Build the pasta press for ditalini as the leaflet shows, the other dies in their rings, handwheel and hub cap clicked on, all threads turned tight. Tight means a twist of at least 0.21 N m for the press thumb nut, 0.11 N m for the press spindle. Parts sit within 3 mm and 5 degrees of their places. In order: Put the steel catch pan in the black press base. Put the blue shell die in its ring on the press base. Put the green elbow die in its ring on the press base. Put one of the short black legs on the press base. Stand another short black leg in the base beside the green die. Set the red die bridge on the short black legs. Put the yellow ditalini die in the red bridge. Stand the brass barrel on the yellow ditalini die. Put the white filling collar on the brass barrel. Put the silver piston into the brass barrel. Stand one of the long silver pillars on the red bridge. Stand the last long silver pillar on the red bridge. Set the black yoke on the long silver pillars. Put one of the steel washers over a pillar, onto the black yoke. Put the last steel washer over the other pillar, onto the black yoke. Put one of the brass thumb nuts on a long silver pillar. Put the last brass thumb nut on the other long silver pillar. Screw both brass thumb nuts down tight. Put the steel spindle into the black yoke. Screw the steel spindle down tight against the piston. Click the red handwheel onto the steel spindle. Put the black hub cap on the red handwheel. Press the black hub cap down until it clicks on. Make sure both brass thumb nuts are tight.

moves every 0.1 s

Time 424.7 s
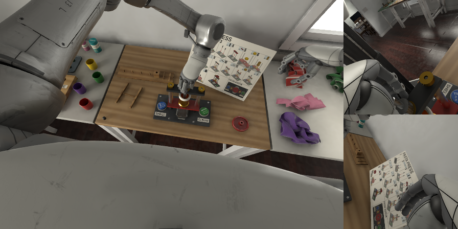C566 R609606338499600501456498590037t514524634i525577635m507578635r489543571e654541234 L515632344500600500542500591025t515470634i526429636m506428635r489454560e462537348 E509566

L497500500500443500500t500501500i500498499
L498499498500443499500
L499498498500443499500t500501500i500499500
L499498498500443499500e448494499
L499499498500443499500
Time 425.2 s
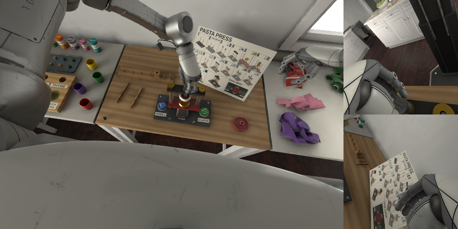C566 R609607337499600502456498590037t514524634i525577635m507578635r489543571e655541234 L516632344499600501444499583027t515471634i526427635m506427635r489454560e437538349 E509566

L499499499500443499500r500500501
L499498499500443498500r500501503
L499497498500443498500r500501504
L500498497500443498500t500498500i500503500m501503500r500502510
L501498498500443498500t501497500i500504500m501500500
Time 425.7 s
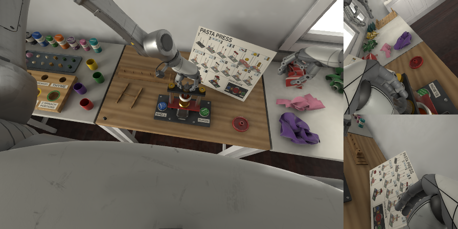C566 R609607337499600501456498590037t514524634i525577635m507578635r489543571e655541234 L516633344500600499400500494025t515470634i526429635m507428635r489456568e428524347 E509566

L500498499501455499500
L497498500501477500500t501489497i499505498m499506497r500500501
L497499500t503472489i498512495m499515494r500500497
Lt505459480i497520492m499521491
Lt505461481r500500497
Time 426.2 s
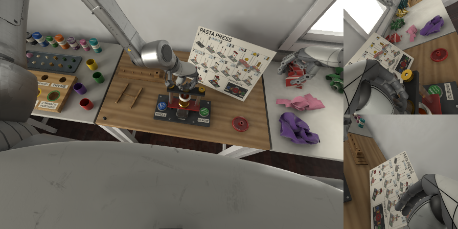C566 R609607338499600501456498590037t514524634i525577635m507578635r489543571e655541234 L516633344500600500406500465019t516465633i526432634m507429634r489457568e436516346 E509566

L499498500500512500500t504461481i497521492m499521491r500500497
L500498500500534500500t504463482i496520492r500500497
L499499500500550500500t503466485i497517494m499518493r500499497
L497499501500555500500t503471488i497511496m499514494r500499497
L498499502500556500500t502476491i498509497m500511495r500499497
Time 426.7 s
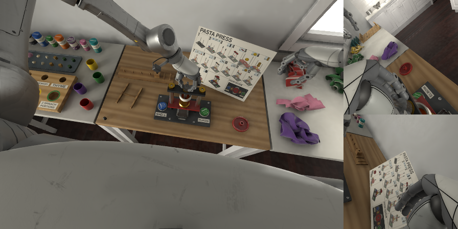C566 R609607337499600501456498590037t514524634i525577635m507578635r489543571e655541234 L516632344499600500407499536018t516466633i526432635m506430635r489456563e425530347 E509566

L499499501500556499500t501482494i498507498m500510496r500499497
L500499501500556499500t500485495i499507498m500509497
L500499500500556500500t500486496m500509497r500499498
L500499500500556501500t500485496r500498499
L500499499500556501500t500482494i498509497m500510496
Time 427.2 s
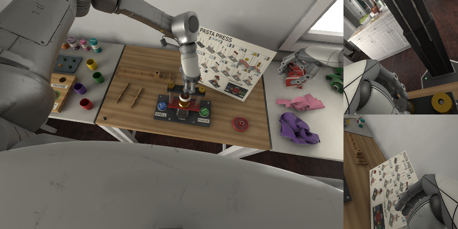C566 R609607337499600501456498590037t514524634i525577635m507578635r489543571e655541234 L516633344501600500484500599019t516466633i526432635m506429635r489454560e441541349 E509566

L500499499500556501500t501479493i498510497m500512496e558499498
L500499498501556501500t500479493
L500499497501556501500t500489497i499505499m500506498
L500499497500556501500t500499500i500499500m500499500
L499499498500532501500t500500499
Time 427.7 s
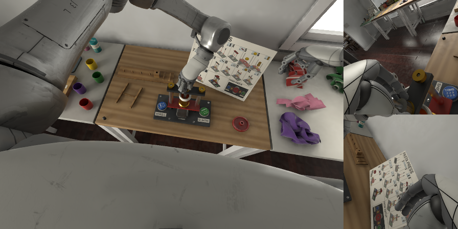C566 R609606337499600501456498590037t514524634i525577635m507578635r489543571e654540234 L516632344501600500574500568022t515468634i526431635m506429635r489453560e466537346 E509566

L499499497500488501500t500500499i500499500m500498500
L498500498500456500500i500499500e473509507
L497500499500445500500t500499500i500499500m500498500
L497499499500444500500t500499500i500499500m500499500
L498499499500444499500m500501500
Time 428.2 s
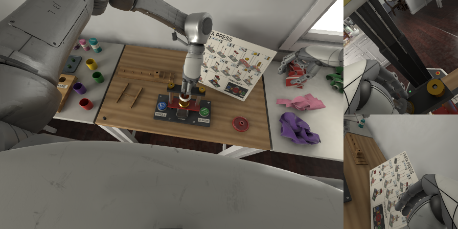C566 R609606337499600501456498590037t514524634i525577635m507578635r489543571e655541234 L516632344499600500502500600025t515469634i526429635m506427635r489453560e453540349 E509566

L499499498500443499500m500501500
L498499498500443499500
L498498498500444499500
L498498498500443499500
L499499499500443498500
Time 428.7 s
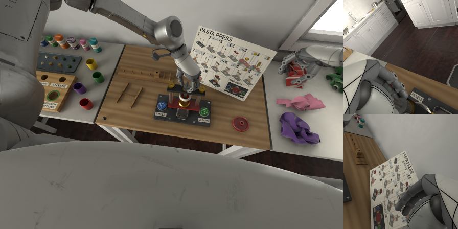C566 R609606337499600501456498590037t514524634i525577635m507578635r489543571e655541234 L516632344498600500415499552025t515469633i526429635m506427635r489453560e427537348 E509566

L500499498500443498500
L501498498500444499500t500499501i500499500m501500500r500504511
L501497497500444499500t500497500i499501500m501502500e539448497
L499498499501468499500t502478493i498511497m500511496r500502507
L497499499502512500500t505459481i497520493m499520491r500499498
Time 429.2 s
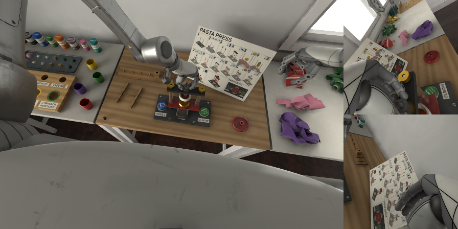C566 R609607338499600501456498590037t514524634i525577635m507578635r489543571e654541234 L516632344500600499402500479020t516467634i525433634m506430635r489457570e433517347 E509566

L498500500501544500500t506457478i497521492m499521490r500500497
L496499502500555500500t505459480i498516494r500500497
L497499502500556499500t504462483i498515495m500518492r500500497
L499499502500556499500t503468486i498515495m500517493
L500499501500556500500t502474490i498512496m500515495r500499497
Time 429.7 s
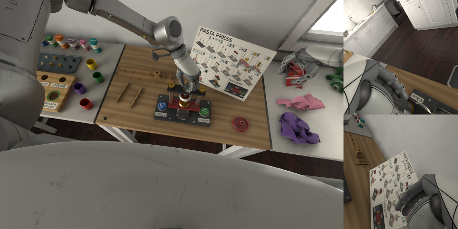C566 R609607337499600501456498590037t514524634i525577635m507578635r489543571e655541234 L516632344500600500429500570018t516465633i525432634m506429635r489456565e427538348 E509566

L500500500501557500500t501480493i499509497m500512496r500499497
L501500500501556500500t500485495i499507498m500509497r500499497
L501499499500556501500t500488496i499505499m500508497r500499497
L501499499500556501500t500494499i499502500m500504499r500500499
L500500498501557501500t500499500i499500500m500501500r500501502
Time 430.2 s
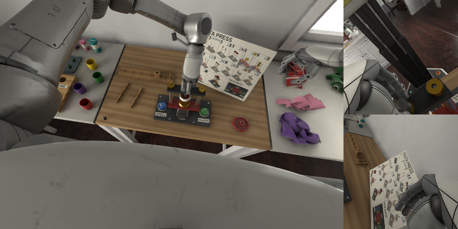C566 R609607337499600501456498590037t514524634i525577635m507578635r489543571e655541234 L516632344501600499524500597020t516467634i525432635m506429635r489455561e451542349 E509566

L500499498501532501500t500499500i500499500m500499500r500501502
L500499498500488501500t500499500
L498499498500457500500t500499499i500499499m500498500
L496499499500446500500t500500499m500498500e453503503
L497499499500444499500t500501499i500498500m500497500e450499501
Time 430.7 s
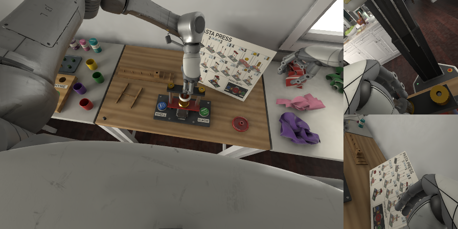C566 R609607337499600501456498590037t514524634i525577635m507578635r489543571e655541234 L516633344499600500481500598024t515469634i525430634m506427635r489456563e446543349 E509566

L499499498500444499500i500498500m500499500
L500499498500443499500i500498500
L499498498500444499500t500501500m500501500r500500502
L499498498500444499500t500502500r500500503
L499499498500444499500t500502501i500500501r500501505
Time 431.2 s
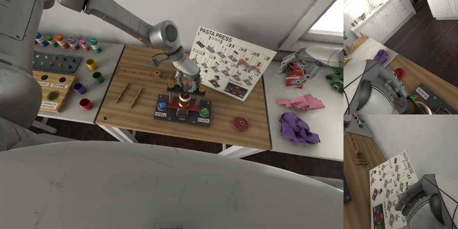C566 R609607337499600501456498590037t514524634i525577635m507578635r489543571e655541234 L516633344499600500406499534028t515471633i526427634m506427635r489456565e424536348 E509566

L500499497500444499500t500499501m501503500r500501507
L501498496501444499500t500497501i500502501m501505500e547442496
L500497498501468499500t501496500i500504500e531467497
L498499500502512500500t501492498i500504499m500503499
L497500501501544500500t502475492i499510497m499511495r500499497
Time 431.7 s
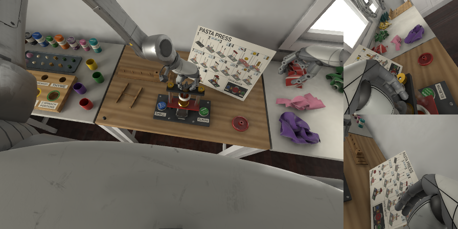C566 R609607338499600502456498590037t514524634i525577635m507578635r489543571e653541235 L516632344499600500400499496023t515470634i525431635m507431635r489457571e431519347 E509566

L494500503501555500500t504462484i498515494m499515492r500500497
L495499505500556499500t504464484m499516492r500500497
L500499504500556499500t503470487i498512496m499521491r500500497
L502499503500557500500t502474490m499523491r500500497
L504498502500557500500t501477491r500500497
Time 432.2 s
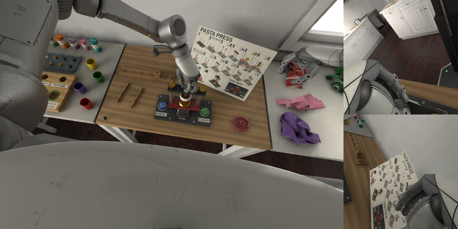C566 R610606338499600502456498590037t514524634i525577635m507578635r489543571e656541235 L515633344500600500444500583011t517461632i525440632m505427635r489456566e429542349 E509566

L506497503500544500500t502478491i499505498m501518494r500499497
L507497502500523500500t501484494i500499500m501514495r500499497
L508497501t500492497i501494502m501512496r500499497
Lt499497499i501493503m500510497r500499497
Lt499501500i501493502m500508497
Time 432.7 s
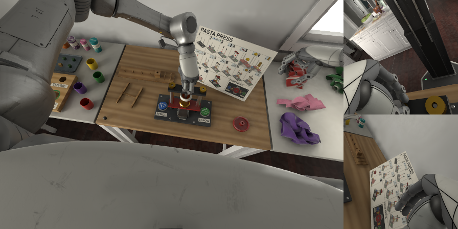C566 R610606338499600501456498590037t514524634i525577635m507578635r489543571e656541234 L515633344500600499471501596010t517459632i525437633m507427636r489455561e440544350 E509566

L509497500501513500500t499503501i500495502m500507498r500499499
L510497501501535499500t499504501i500496501m500506498r500499500
L510497501501551499500t499502500i500499500m500502499
L512497500501556500500t500501500i500503499m500499500r500501500
L512497497501535501500i500502499m500498501r500501500
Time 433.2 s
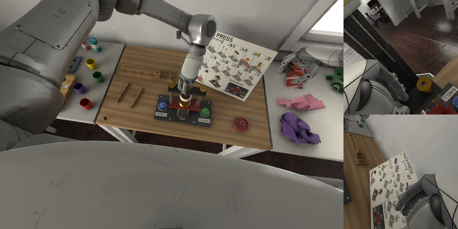C566 R610606337499600501456499590037t514524634i525577635m507578635r489543571e656541233 L515633345500600500539500592011t517458631i525434634m507427636r489454561e456543348 E509566

L510497494500496500500t500502501m500498501
L506497492500478500500t498508503i501498502m500503499r500502511e487503501
L502498494500485499500t500497499i500500501m500508497r500502510e492502501
L501499496500495499500t503474490i498511496m499516493r500501506e500501500
L501499498t506456477i496520491m499521490r500499497
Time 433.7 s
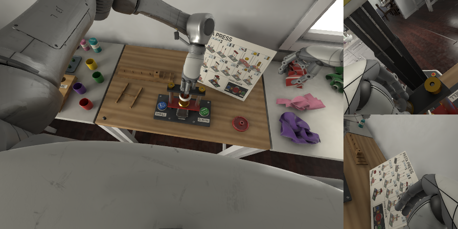C566 R609606337499600501456498590037t514524634i525577635m507578635r489543571e655540234 L516632345500600500521500598019t516466634i526433635m507429635r489457570e453543349 E509566

L501499498500508500500t507453474i496521491m499521490r500500497
L501498497500521500500t507453474i497521491m499522490r500500497
L501498497500530500500t507453473i497522490m499523489r500500497
L501498496500534500500t507455475i497521491m499523490
L501498495500536500500t506459478i496518493m500521491r500499497
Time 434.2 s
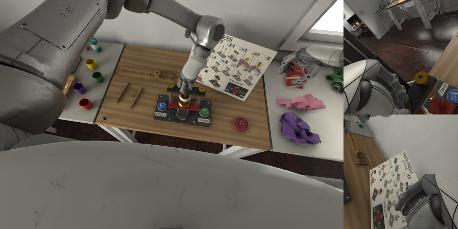C566 R609607337499600501456498590037t514524634i525577635m507578635r489543571e655540233 L515632345500600500559500580014t516463633i525438633m505428635r489456564e461542347 E509566

L502498494500536500500t505462481i498512495r500499497
L502498492500528500500t504465483i498508497m501519492
L503498491500515500500t503469486m500518492r500499498
Lt503473488i499505498m501517493
Lt502475489i499504498m501516493r500498499
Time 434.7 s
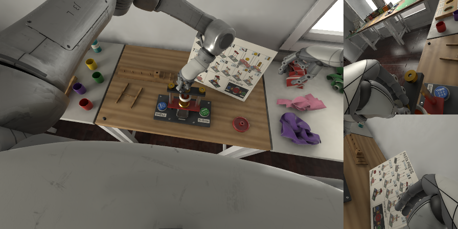C566 R609607337499600501456499590037t514524634i525577635m507578635r489543571e655540232 L515632345500600501581500559010t517461633i524441632m505428635r489454561e468539345 E509566

Lt502476490i500503499m501516494
Lt501488496i500502500m500508498r500499500
Lt500499500i500500501m499500500r500501500
Lt500500499i500499500
Lt500500499m500499500
Lt500499499i499499499
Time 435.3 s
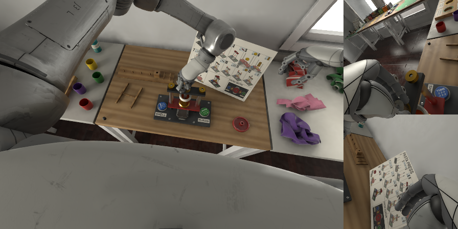C566 R609606337499600501456498590037t514524634i525577635m507578635r489543571e655540232 L516632345500600501581500558017t516466633i525439633m504427636r489454560e468539345 E509566

Li499499500m500498500
Lt500501500i499496500m500495500r500501501
Lt499507500i500489501m501494500r500502505
Lt499508501i500486502r500502507
Lt499508501i500487502m502499500r500500507
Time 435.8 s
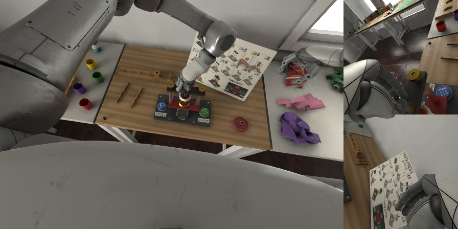C566 R609606337499600501456498590037t514524634i525577635m507578635r489543571e654540234 L516632344500600500582500558032t515473634i525427634m505421636r489456565e468539346 E509566

Lt499503500i501496501m501501499r500500506
Lt500499500i501501500m501503499
Lt500498500m500503500
L498499499
hold
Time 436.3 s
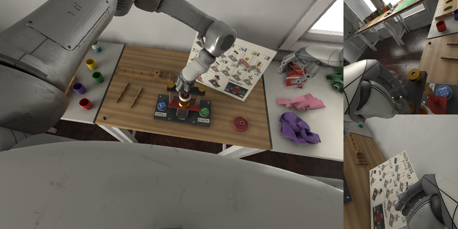C566 R609607337499600501456498590037t514524634i525577635m507578635r489543571e654541234 L516632344500600500582500558035t514475634i526423635m507424635r489456571e468539346 E509566

R498502497500498500500t500501500 L499496498t500502500i500499500m500499500
R497510496500496500500t500507499i500497500m500497499r500500499 L499491499
R496522494500492500500t500501500i500499500m500499500r500500501 L499482499
R495535491500486499500t500504500i500498500m500498500r499500500 L499473499
R493543489500482500500t500497500i500501500m500500501r500500501 L493470498500498500500t501496500i500503500m500504500
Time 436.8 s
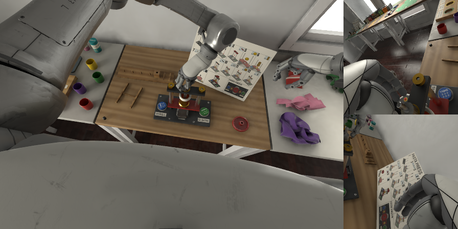C566 R608616335499600501445499583032t515527634i525576635m507576635r489543571e655545235 L516625344500600500582500558038t514476634i526423635m507423635r489456571e467534346 E509566

R492548488500481500500t500498500 L483473497500495500500t500495499i500502500m500503499
R491550487500481500500 L471480494500490500500t502479495i499509498m500510497r500500498
R491550487500481499500 L458489492499485500500t500499500i500501500m500501500r500500501e457489505
R492549488500480499500 L449497490499482500500t500495499i499503499m500503499r500501500e449493504
R492549488500480499500 L446500489499480500500t498509502i500498501m500497501r500500501e444495501
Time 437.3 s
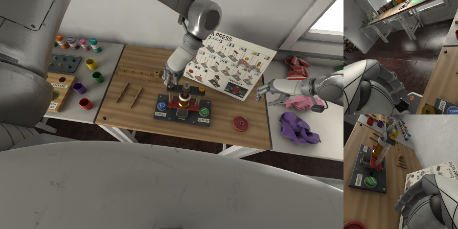C566 R604643329499600501419499559034t514526634i525577635m507576636r489543571e653561239 L499617341501600501568499573023t516467633i525428635m507429634r489457571e447525348 E509566

R492549488500480499500 L446501488499480500500m500498501
R493549487500480499500 L446502487499480501500
R493547488500481499500 L447502487499481501500
R493547488500482499500 L448503488499481500500
R494539490500485499500 L449505489499481500500
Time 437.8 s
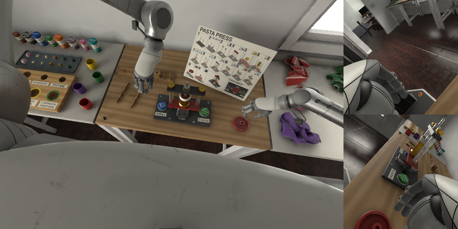C566 R601670323499600500404499526034t514526634i525577635m507576636r489543571e648579245 L472618335501600501537499593029t515472634i525427635m507427635r489456571e415523344 E509566

R495527493500489499500e491517513 L451506489500481500500
R497514496500493499500 L453508490500480500500
L455510491499480500500e456501476
L457512492499481501500
L460513493500482501500
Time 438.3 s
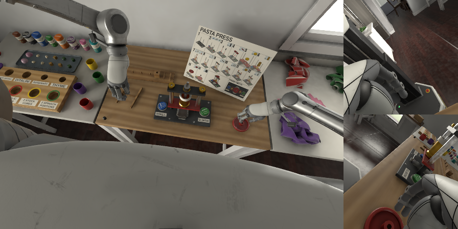C566 R600678321500600500401500515034t514526634i525577635m507576636r489543571e646584248 L448623331500600500502500600029t515472634i525427635m507427635r489456571e389524331 E509566

L462515493500481500500
L462516494500481500500
L463517495500481500500
L464517495500481500500
L465519495500481500500
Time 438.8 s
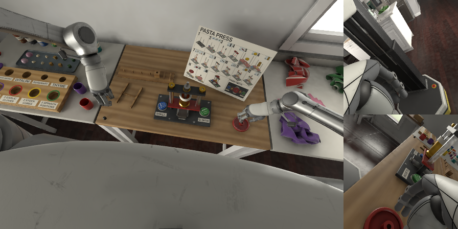C566 R600678321500600500401500515034t514526634i525577635m507576636r489543571e646584248 L428632329500600500467500594029t515472634i525427635m507427635r489456571e371527316 E509566

R500500499 L467522496500481500500
L469526497501481500500
L472530499501481500500
L475535500500481500500
L478539501500481500500e496519497
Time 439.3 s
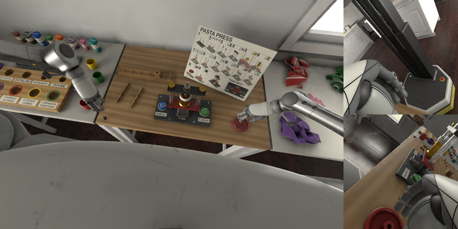C566 R600678321500600500401500515034t514526634i525577635m507576636r489543571e646584248 L412647328500600499436501577029t515472634i525427635m507427635r489456571e363535306 E509566

L481542502501481500500
L483545503501481500500
L484547504501482500500
L485546504502482501500
L489538503502485501500
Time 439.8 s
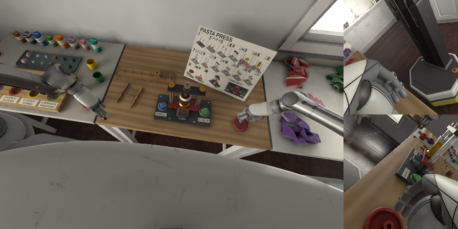C566 R600678321500600500401500515034t514526634i525577635m507576636r489543571e646584248 L403672330500600499413501550029t515472634i525427635m507427635r489456571e362550305 E509566

R500499499 L493526502501490500500
L497514501501494500500
L500505500
hold
hold
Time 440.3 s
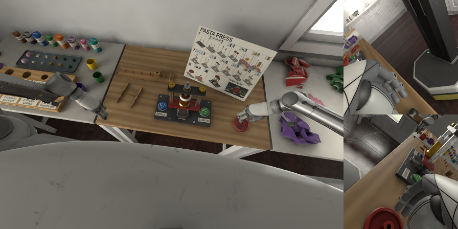C566 R600678321500600500401500515034t514526634i525577635m507576636r489543571e646584248 L400679331500600500409500540029t515472634i525427635m507427635r489456571e362556304 E509566

hold
L500499499
hold
L501499499
L502499499
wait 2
